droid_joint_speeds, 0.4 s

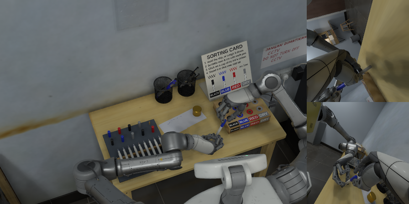R joints 30 51 -1 104 -70 88 142, 485 -224 148, -5 38 -92, 18 91 37, 16, tips 16 34 134, 26 67 135, 6 66 135, -11 45 66. L joints 65 36 -78 126 47 -24 -65, 479 -177 53, 56 -75 -34, 83 53 20, 4, tips 17 -43 134, 25 -64 136, 7 -64 134, -11 -40 65. Torso joints 522. Base. Camera -451 394 1602, 60 -20 -77, -35 -94 -3

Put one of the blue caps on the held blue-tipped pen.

[0.03, 0.08, 0.02, -0.07, 0.03, 0.07, -0.05, 0.85, 0.001, 0.000, 0.002, 0.000, 0.000, 0.000, 0.003, 0.001, 0.002, 0.000, -0.004, 0.007, 0.00, 0.00, 0.00, 0.00, 0.00, 0.00, 0.00, 1.00, 0.000, 0.000, 0.000, 0.000, 0.000, 0.000, 0.000, 0.000, 0.000, 0.000, 0.000, 0.000, 0.000, 0.000, 0.000, 0.000]
